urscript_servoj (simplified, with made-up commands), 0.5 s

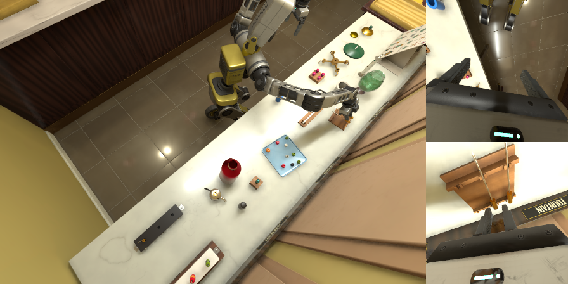R joints -32 123 18 90 -92 54 -95, 520 -506 878, 42 -34 -84, 83 52 20, 23. L joints 154 16 -101 87 -29 102 -109, 278 27 1124, 0 0 -100, 0 100 0, 110. Torso joints 243. Base. Camera -474 -834 1905, 14 35 -92, 96 -29 4
right: servoj([-0.5602, 2.1499, 0.3092, 1.5768, -1.5995, 0.9461, -1.6501])
right: rq_move(201)
left: servoj([2.6930, 0.2871, -1.7674, 1.5265, -0.5069, 1.7747, -1.8978])
left: rq_move(0)
set_torso([0.243])
set_base([0.000, 0.000, 0.0000])

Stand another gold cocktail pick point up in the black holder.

right: servoj([-0.5539, 2.1279, 0.2908, 1.5947, -1.6234, 0.9298, -1.6486])
set_base([0.000, 0.000, -0.0001])
